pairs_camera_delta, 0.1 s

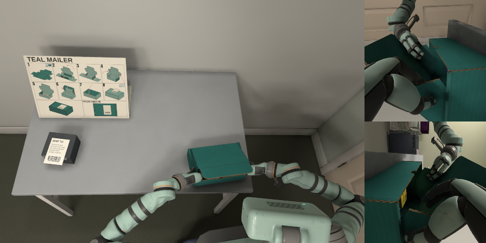R 247 179 1171, -46 -24 86, -89 13 -44, 53, tips 13 6 104, 18 72 105, 4 71 106. L 60 197 1144, 16 -33 93, -98 7 19, 2, tips 11 -30 103, 14 -40 104, 4 -48 103. Base. Camera 1974, 7 -47 -88

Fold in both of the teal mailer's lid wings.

R: position x=+9 y=+13 z=-8 rotation rx=-5.8 ry=+0.4 rz=-4.7 grip=-1 thumb thumb_x=+0 thumb_y=+1 thumb_z=+0 index index_x=+0 index_y=+0 index_z=+0 middle middle_x=+0 middle_y=-1 middle_z=+0 | L: position x=+0 y=+0 z=+1 rotation rx=-0.1 ry=+0.0 rz=+0.1 grip=-2 thumb thumb_x=+2 thumb_y=-4 thumb_z=+0 index index_x=+1 index_y=+10 index_z=-5 middle middle_x=+0 middle_y=-1 middle_z=+1 | base forward=+0 left=+0 turn_left=+0.0
